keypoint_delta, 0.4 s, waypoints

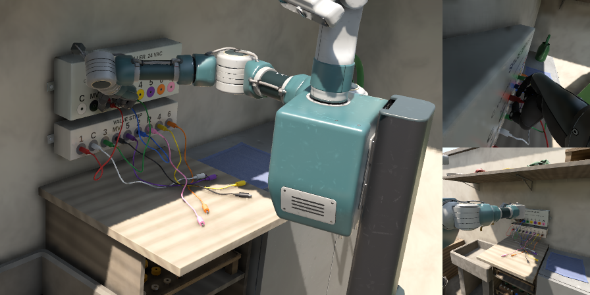R -230 652 1792, -27 88 40, 65 -14 75, 5, tips 17 33 106, 18 61 108, 6 45 63, -10 43 56, -22 42 51. Base. Camera 864, 3 38 92, 100 -9 0

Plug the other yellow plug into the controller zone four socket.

R536477504473501455465504472t500497500i499503500m500499507r500498506l501498504 B500500500
